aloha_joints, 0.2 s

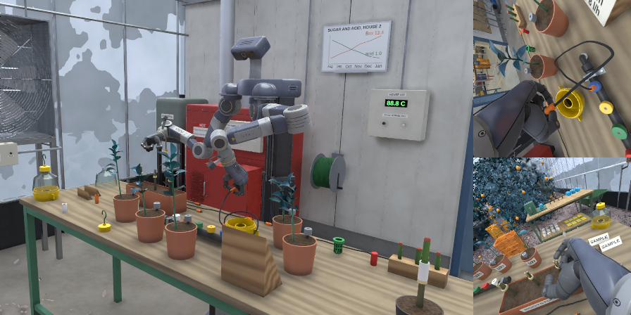R joints 42 35 14 73 60 -110 -11, 472 -361 283, 0 84 -54, 100 0 0, 22, tips 16 21 106, 16 73 108, 6 43 74, -10 40 66, -21 39 60. L joints 86 87 -109 105 97 -96 148, 269 350 212, -1 -56 -83, 74 -56 37, 1, tips 18 -35 105, 20 -57 108, 6 -45 62, -10 -43 56, -22 -42 51. Torso joints 761. Base. Camera 807 1754 624, -36 -92 -18, -93 36 3
[1.509, 1.513, -1.905, 1.836, 1.685, -1.668, 2.582, 0.01, 0.018, -0.035, 0.105, 0.020, -0.057, 0.108, 0.006, -0.045, 0.062, -0.010, -0.043, 0.056, -0.022, -0.042, 0.051, 0.729, 0.613, 0.247, 1.274, 1.049, -1.911, -0.188, 0.23, 0.016, 0.021, 0.106, 0.016, 0.073, 0.108, 0.006, 0.043, 0.074, -0.010, 0.040, 0.066, -0.021, 0.039, 0.060, 0.761, 0.000, 0.000, 0.000]

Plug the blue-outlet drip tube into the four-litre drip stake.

[1.510, 1.513, -1.906, 1.837, 1.684, -1.668, 2.583, 0.00, 0.019, -0.044, 0.101, 0.021, -0.046, 0.101, 0.006, -0.045, 0.063, -0.010, -0.043, 0.055, -0.022, -0.042, 0.051, 0.729, 0.611, 0.247, 1.276, 1.049, -1.912, -0.188, 0.23, 0.016, 0.021, 0.107, 0.016, 0.073, 0.108, 0.006, 0.043, 0.074, -0.010, 0.040, 0.066, -0.021, 0.039, 0.059, 0.761, -0.019, -0.055, -0.002]
